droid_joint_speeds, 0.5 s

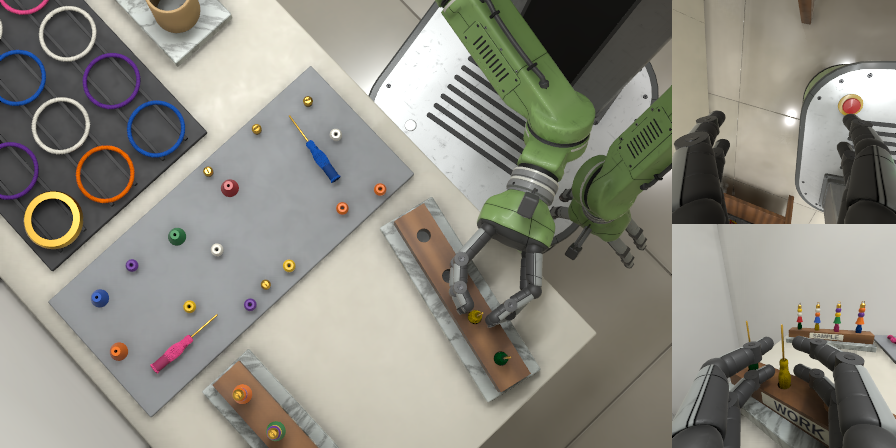R joints -70 -27 36 77 67 69 -13, 422 126 862, 98 20 3, 20 -98 -2, 20, tips 18 -19 146, 18 17 146, -18 19 146, -18 -19 146. L joints -9 -24 2 61 150 50 -81, 140 239 393, -2 20 -98, 0 -98 -20, 126, tips 18 74 147, 18 -74 147, -18 -74 147, -18 74 147. Torso joints 635. Base. Camera 589 38 2146, -11 -9 -99, -59 81 0

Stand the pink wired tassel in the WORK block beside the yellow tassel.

[-0.14, -0.21, 0.13, 0.25, 0.14, 0.16, -0.10, 0.82, 0.000, 0.000, 0.002, 0.000, 0.002, 0.001, 0.000, 0.000, 0.000, 0.000, -0.002, 0.002, 0.00, 0.00, 0.00, 0.00, 0.00, 0.00, 0.00, 0.00, 0.000, 0.000, 0.000, 0.000, 0.000, 0.000, 0.000, 0.000, 0.000, 0.000, 0.000, 0.000, 0.000, 0.000, 0.000, 0.000]
